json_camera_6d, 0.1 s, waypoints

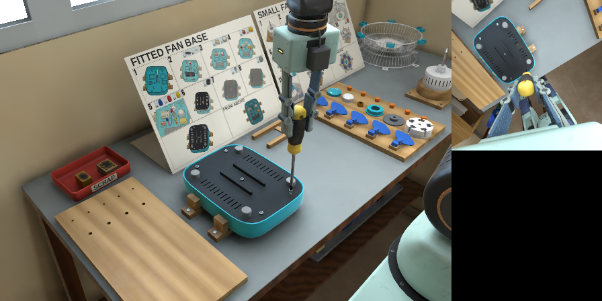R 136 -54 824, 1 81 59, 91 -25 32, 31. Base. Camera 1469, -1 -81 -59
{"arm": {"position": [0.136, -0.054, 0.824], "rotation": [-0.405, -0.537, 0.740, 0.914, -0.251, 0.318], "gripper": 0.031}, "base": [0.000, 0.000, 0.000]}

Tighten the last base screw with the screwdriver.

{"arm": {"position": [0.135, -0.053, 0.826], "rotation": [0.497, -0.521, 0.694, 0.868, 0.286, -0.406], "gripper": 0.022}, "base": [0.000, 0.000, 0.000]}
